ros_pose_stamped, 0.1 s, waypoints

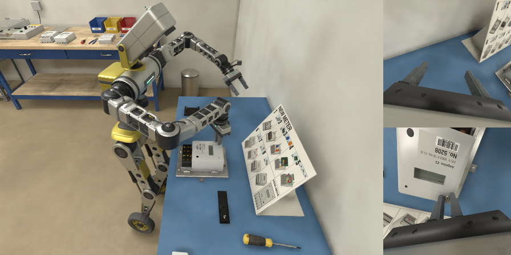R 477 -77 981, 0 0 -100, -69 72 0, 15. L 533 304 1062, 69 -32 -65, -42 -91 0, 90. Base. Camera 589 -891 1737, -22 74 -64, 96 29 0
right_pose: {position: {x: 0.4770, y: -0.0765, z: 0.9811}, orientation: {x: 0.373, y: -0.928, z: 0.000, w: 0.001}}
right_gripper: {position: 0.0150}
left_pose: {position: {x: 0.5332, y: 0.3042, z: 1.0620}, orientation: {x: 0.886, y: -0.196, z: 0.410, w: 0.091}}
left_gripper: {position: 0.0900}
base: {forward: 0.0000, left: 0.0000, turn_left: 0.000}

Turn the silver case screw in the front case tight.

right_pose: {position: {x: 0.4772, y: -0.0767, z: 0.9807}, orientation: {x: 0.362, y: -0.932, z: 0.000, w: 0.002}}
right_gripper: {position: 0.0000}
left_pose: {position: {x: 0.5330, y: 0.3041, z: 1.0622}, orientation: {x: 0.888, y: -0.189, z: 0.410, w: 0.092}}
